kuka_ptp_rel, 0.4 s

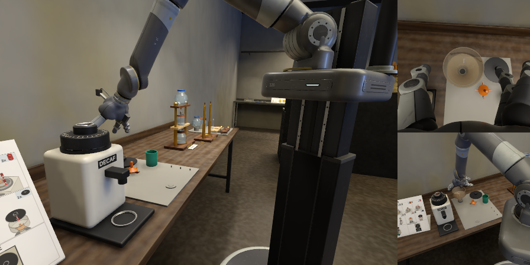R joints 33 55 -8 96 36 -11 75, 603 -493 199, 37 -50 -78, -79 -61 2, 152, tips 0 -89 176, 30 125 157, 0 86 178, -30 125 157. Torso joints 914. Base. Camera 712 381 388, -54 -81 -21, -84 55 3

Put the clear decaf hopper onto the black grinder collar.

PTP_REL {A1 1.20, A2 1.57, A3 0.42, A4 -1.55, A5 -1.09, A6 -0.10, A7 -0.38}
GRIP(152.0)
